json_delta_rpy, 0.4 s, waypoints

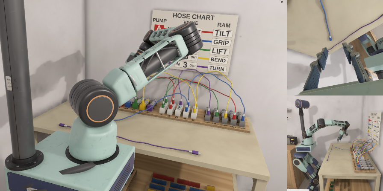R 480 95 968, -38 39 -84, -56 -82 -13, 50. Camera -521 -281 1295, 92 24 -31, 28 -96 7

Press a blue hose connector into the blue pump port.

{"arm": {"position": {"x": -43.0, "y": 84.6, "z": -114.0}, "rotation": {"roll": 8.0, "pitch": 22.5, "yaw": -7.7}}}
